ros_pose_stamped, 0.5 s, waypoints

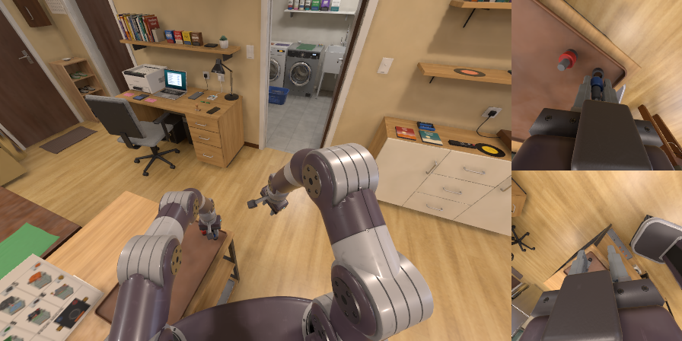R 462 -131 1057, 30 4 -95, -84 -46 -29, 40. L 522 127 807, 0 0 -100, -9 -100 0, 23. Base. Camera 26 -12 1687, 71 -10 -69, -14 -99 0
right_pose: {position: {x: 0.4620, y: -0.1308, z: 1.0572}, orientation: {x: -0.846, y: 0.510, z: -0.120, w: 0.098}}
right_gripper: {position: 0.0402}
left_pose: {position: {x: 0.5220, y: 0.1270, z: 0.8069}, orientation: {x: 0.999, y: -0.047, z: -0.002, w: 0.002}}
left_gripper: {position: 0.0234}
base: {forward: 0.0000, left: 0.0000, turn_left: 0.000}

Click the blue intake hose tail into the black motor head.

right_pose: {position: {x: 0.4616, y: -0.1307, z: 1.0574}, orientation: {x: -0.846, y: 0.510, z: -0.121, w: 0.098}}
left_pose: {position: {x: 0.4377, y: 0.2066, z: 0.8727}, orientation: {x: 0.996, y: 0.093, z: -0.005, w: 0.003}}
left_gripper: {position: 0.0004}
